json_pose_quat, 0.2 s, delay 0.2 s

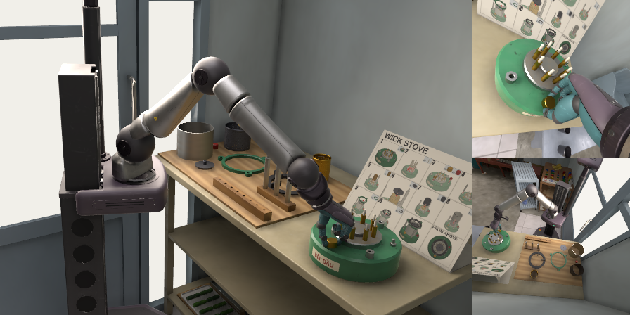R 558 -374 85, -1 1 -100, 100 -2 -1, 13, tips 15 27 124, 16 65 125, 6 44 67, -10 40 60, -21 40 54. Base. Camera 6 -1458 776, 23 90 -37, 97 -22 6
{"arm": {"position": [0.558, -0.374, 0.085], "rotation": [0.007, -0.714, -0.700, 0.000], "gripper": 0.013, "thumb": [0.015, 0.027, 0.124], "index": [0.016, 0.065, 0.125], "middle": [0.006, 0.044, 0.067], "ring": [-0.010, 0.040, 0.060], "little": [-0.021, 0.040, 0.054]}, "base": [0.000, 0.000, 0.000]}

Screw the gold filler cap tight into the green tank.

{"arm": {"position": [0.555, -0.375, 0.084], "rotation": [0.006, -0.950, -0.312, 0.000], "gripper": 0.000, "thumb": [0.018, 0.050, 0.117], "index": [0.018, 0.046, 0.119], "middle": [0.006, 0.044, 0.063], "ring": [-0.010, 0.041, 0.057], "little": [-0.022, 0.041, 0.051]}}
